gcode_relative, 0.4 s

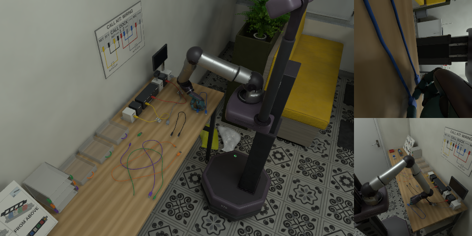R 365 21 825, -26 60 -76, -93 -36 4, 4, tips 18 33 106, 18 60 108, 6 44 64, -9 41 58, -21 41 52. Base. Camera -123 1251 2112, 32 -62 -72, -88 -47 0

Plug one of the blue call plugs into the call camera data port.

G91 G1 X30.9 Y-9.6 Z50.4 A-0.3 B-0.1 C-9.2 S0.0
M100 (thumb) -0.8 -4.2 2.9
M100 (index) -1.0 4.1 3.0
M100 (middle) 0.0 1.0 -1.0
M100 (ring) 0.5 2.1 -1.9
M100 (little) -0.4 0.8 -0.9
